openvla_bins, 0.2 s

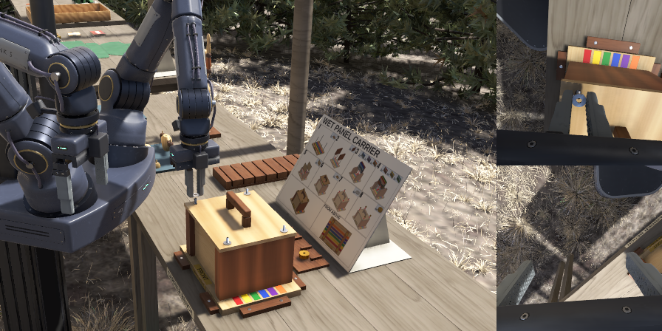R -292 47 1074, -2 91 41, 27 -39 88, 110. L -130 62 1466, -3 91 41, 89 -17 42, 16. Base. Camera 1629, 2 -91 -41

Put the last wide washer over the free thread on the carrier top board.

128 128 128 128 128 128 255 128 131 129 128 128 128 0 128 128 128
